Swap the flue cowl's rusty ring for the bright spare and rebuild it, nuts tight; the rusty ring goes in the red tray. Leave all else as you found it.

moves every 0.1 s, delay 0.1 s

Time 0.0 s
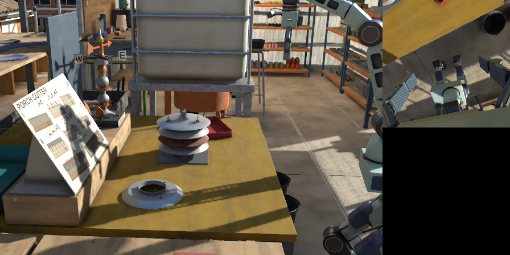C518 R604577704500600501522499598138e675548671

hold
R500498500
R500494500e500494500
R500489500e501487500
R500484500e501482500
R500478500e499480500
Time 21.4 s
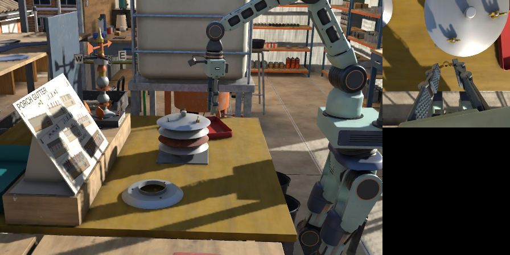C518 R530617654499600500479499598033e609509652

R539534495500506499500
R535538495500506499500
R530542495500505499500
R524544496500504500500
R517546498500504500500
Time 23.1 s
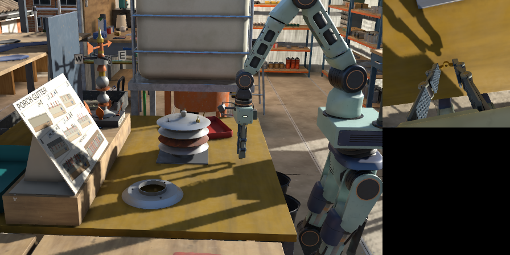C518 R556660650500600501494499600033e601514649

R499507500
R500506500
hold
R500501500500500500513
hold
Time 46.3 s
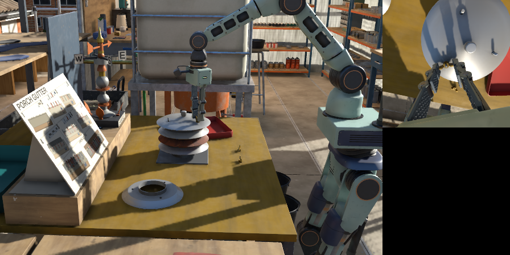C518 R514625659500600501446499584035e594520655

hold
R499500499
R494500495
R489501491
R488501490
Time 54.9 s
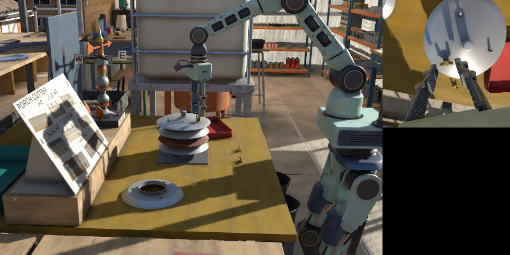C518 R513620659500600500453500588044e595518654

hold
R500504500501503500500
R500508500501506500500
R501510500500507500500
R500509500500507500500
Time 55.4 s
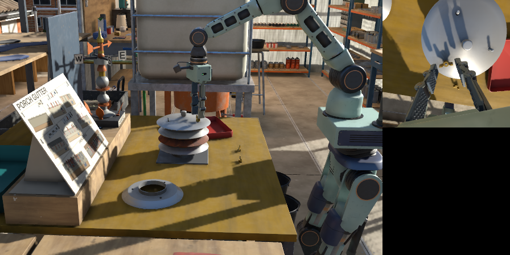C518 R513623659500600501458499591044e595519654

R500505500
hold
hold
R500500500500500500478
hold
hold
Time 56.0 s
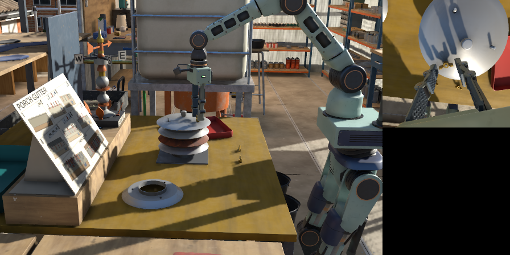C518 R514624659500600501462499593043e594519653

hold
hold
hold
R500499500
R500497500
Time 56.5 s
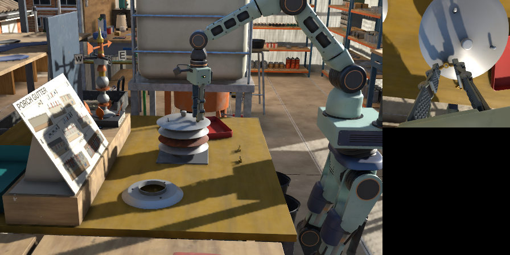C518 R514625659500600501462499593033e594520653

R500496500
R500497500
hold
hold
hold
R500492500
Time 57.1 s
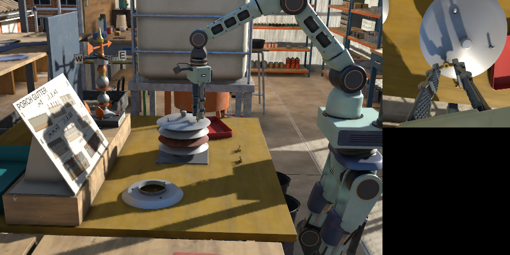C518 R514623659500600501462499593033e595519653

R501484500
R508481501
R517485502500502500500
R532493504500505500500
R546503506500509499500
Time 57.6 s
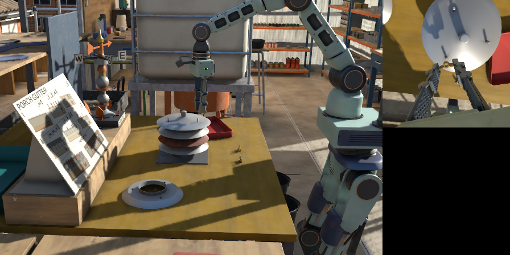C518 R517617660499600501464499593033e600515654

R552515507500512499500
R549524506500513499500
R544532505500514499500
R539538505500515499500
R534543505500514500500
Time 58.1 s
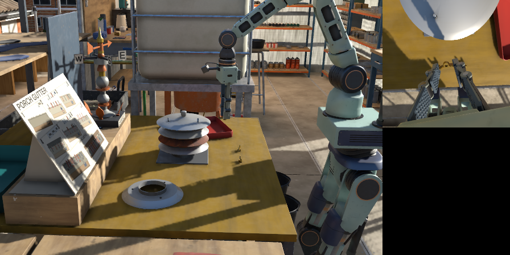C518 R542626663499600501485499599033e615506655

R528546504500513500500
R521549503500512500500
R514548502500509500500
R508537501500505500500
R503524501
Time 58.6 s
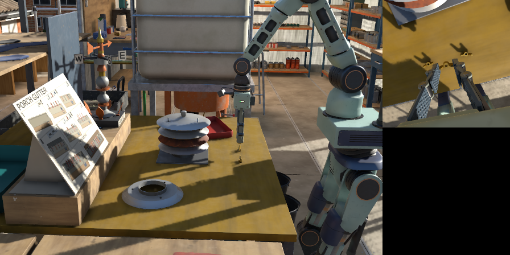C518 R556651665500600501508499600033e607510654

R500511500
R500503500
hold
hold
R500504500
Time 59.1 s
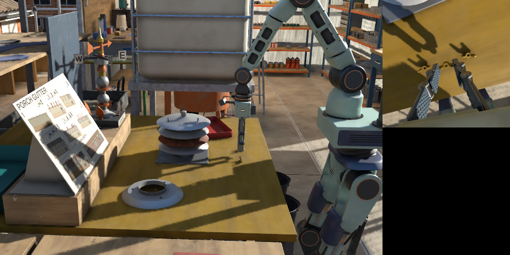C518 R557658665500600501509499600033e602513654

R500509500
R499511500
R500510500
R500508500
R500506500
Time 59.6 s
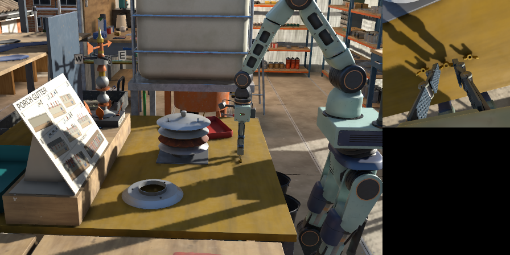C518 R557662665500600501509499600033e599515655

R500503500
R500502500500500500513
hold
hold
hold
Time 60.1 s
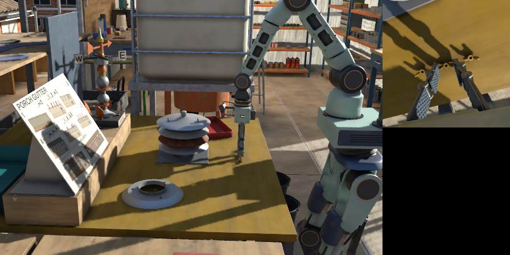C518 R557663665500600501509499600039e598516655

R500498500
R500492500
R500483500
R498469500
R495457500500501499500
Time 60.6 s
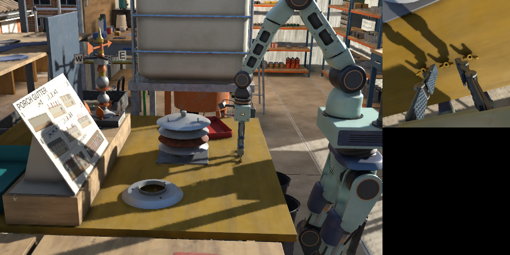C518 R556660665500600501509499600046e601514655

R489451500500503499500
R483452501500504500500
R477454501500504500500
R471457501500505499500
R464461502500505499500
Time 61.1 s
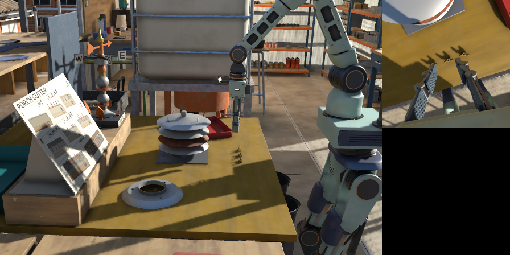C518 R550635665499600500514500599046e614506654

R460466503500505500500e487507494
R456473503500505500500e478512494
R452479502500504500500
R448486503500505500500
R447492503500505501500
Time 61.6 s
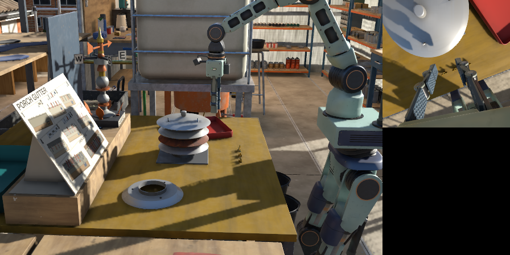C518 R528618666500600501523499597046e606511652

R448496503500504501500
R452499503
R464502503500501501500
R477502502500501501500
R489500501
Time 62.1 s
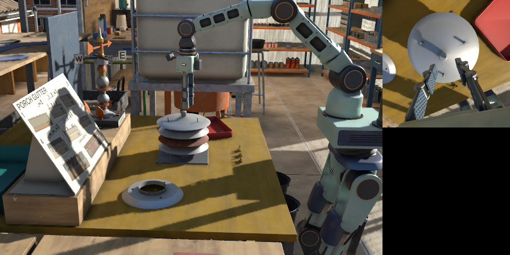C518 R502615668501600501528499596046e587527653

hold
hold
hold
R500508500500500500494
R500517500
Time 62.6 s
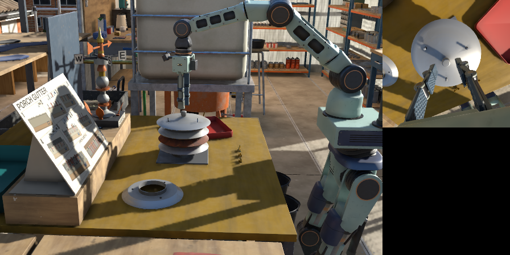C518 R499615668500600501529499596046e585529654

R500521500
R500519500
R500513500
R500507500
hold
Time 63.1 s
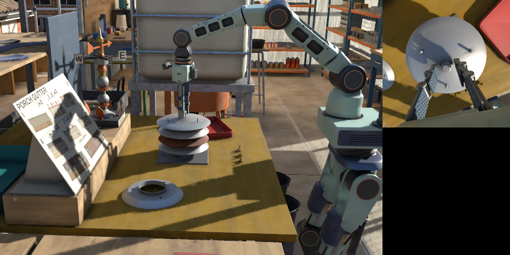C518 R499624668500600501529499596040e583531654

hold
R500500500500500501470
hold
hold
hold
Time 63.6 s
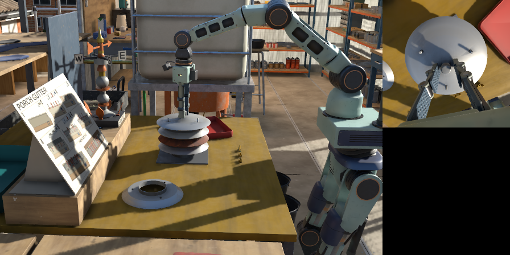C518 R499625668499600501529499596028e583531654

hold
hold
R500498500
R500491500
R500481500
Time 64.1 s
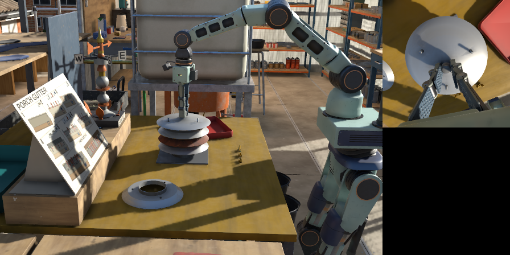C518 R499625668499600501529500596021e583531654

R499468500
R500460499
R501460498
R504465495
R510471482500498500500
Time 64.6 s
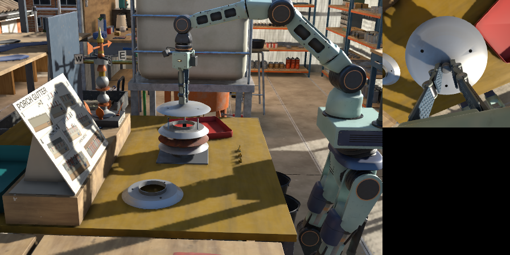C518 R499610668500600501529499596021e586527654

R518475467500496500500
R525480456500493500500
R527486454500490499500
R527494453500489499500
R527501452500488499500
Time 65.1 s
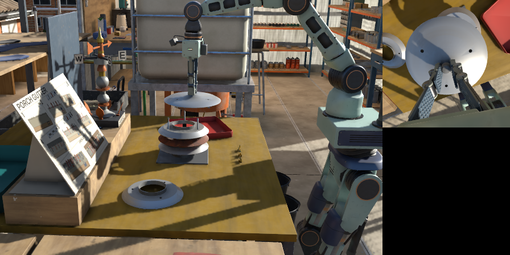C518 R509598650499600501519499598021e597518648

R527510453500488500500
R526519455499488500500
R523528460499488499500
R520534464500488499500
R517540469500488499500e499505485
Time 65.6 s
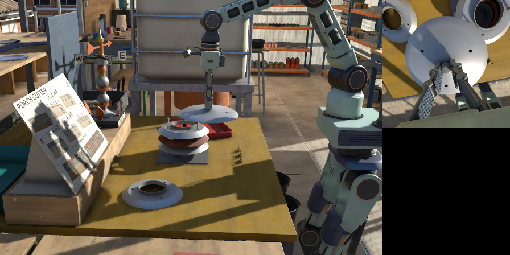C518 R523607626499600501497499600021e607512641

R515545474500488499500
R512548480500488500500
R510550484499489500500
R507549489499492500500
R505549493500494500500
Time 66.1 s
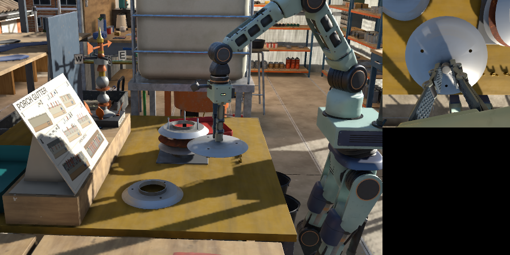C518 R531632612499600501475499597021e603517634

R502537497
R502523499
R500508500
R501501501
hold
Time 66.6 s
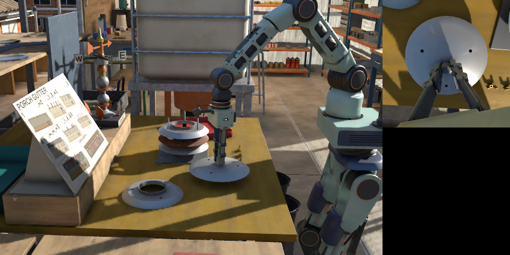C518 R532650610500600501469499595021e597524631

hold
R500498500
hold
R500501500
R500504500
R500507500
R500508500499500500500
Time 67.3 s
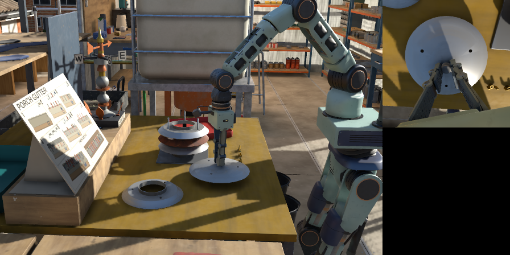C518 R532651610500600501469499595021e596524630

R500508501
R501506501
R501503500
hold
R501503500500500500521
